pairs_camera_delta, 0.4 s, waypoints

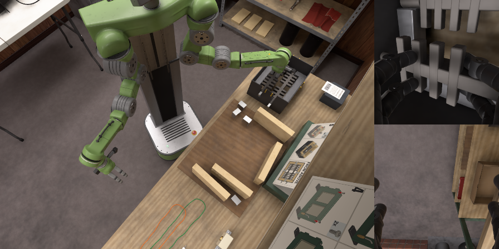R -375 226 1166, 3 40 92, 82 52 -25, 126, tips 18 -74 147, 18 74 147, -18 74 147, -18 -74 147. L 567 -339 1438, 33 3 94, -54 82 16, 46, tips 18 32 146, 18 -30 146, -18 -30 146, -18 29 146. Base. Camera 1305, -3 -40 -92

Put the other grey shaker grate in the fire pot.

R: position x=-1 y=+0 z=+0 rotation rx=+0.1 ry=+0.1 rz=-0.1 | L: position x=-2 y=+13 z=+28 rotation rx=-1.3 ry=-0.7 rz=+0.3 grip=-15 thumb thumb_x=+0 thumb_y=-22 thumb_z=-7 index index_x=+0 index_y=+28 index_z=-10 middle middle_x=+0 middle_y=+29 middle_z=-10 ring ring_x=+0 ring_y=-30 ring_z=-12 | base forward=+0 left=+0 turn_left=+0.0
